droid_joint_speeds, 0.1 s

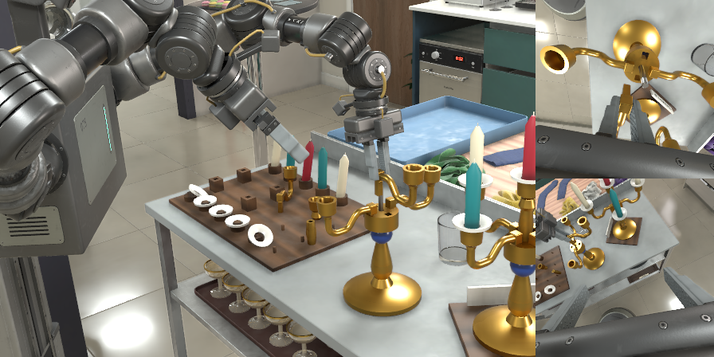R joints 147 54 -106 122 -68 18 144, 497 -279 525, 55 30 -78, 39 -92 -8, 110. L joints 111 3 -118 57 -67 33 89, 670 82 310, 9 -16 -98, 86 52 -1, 17. Torso joints 922. Camera 542 -1300 889, -6 92 -39, 100 4 -7

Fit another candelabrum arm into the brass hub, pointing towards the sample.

[0.02, 0.04, 0.00, 0.03, -0.01, 0.01, 0.00, 0.00, -0.20, -0.02, -0.07, -0.17, 0.11, -0.07, -0.10, 0.91, 0.001]
